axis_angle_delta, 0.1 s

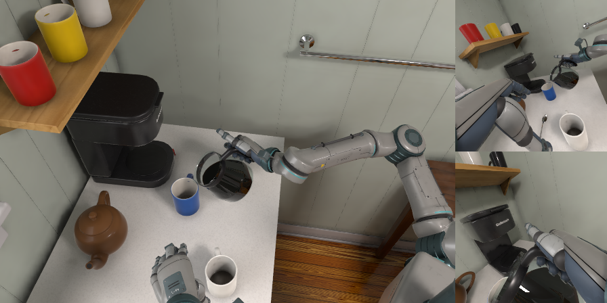R 654 -59 1092, 61 58 -53, 73 -67 11, 0, tips 65 96 80, 21 34 70, 5 28 58, -11 25 51, -26 28 52. L 469 253 1173, 13 -36 -93, -89 36 -26, 93, tips 15 10 122, 21 -103 119, 4 -105 123, -13 -106 119, -28 -102 98. Camera 239 427 1870, 41 -51 -76, -78 -62 0

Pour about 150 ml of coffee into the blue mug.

right position: 0.3 0.0 0.3; rotation: -0.96 -0.08 0.27 1.9; thumb: -0.1 0.0 0.0; index: 0.1 0.0 -0.6; middle: 0.0 0.2 -0.4; ring: 0.0 0.2 -0.4; little: 0.0 0.0 -0.1
left position: -0.1 0.0 0.1
